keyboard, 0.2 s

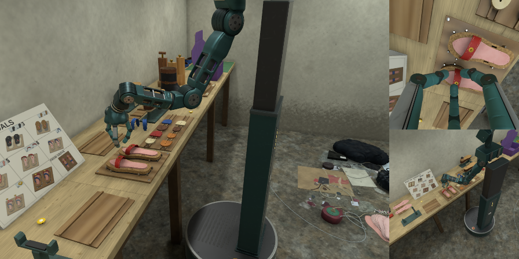R -324 553 1024, -4 100 2, 89 4 -46, 30, tips 0 -21 153, 20 12 154, -22 13 154. Base. Camera 1465, 0 44 90, 100 0 0

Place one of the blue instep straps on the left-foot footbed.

> a2 r9 w39 e14 j2 z26 thumb 0 -11 0 index 9 5 0 middle -9 5 -1
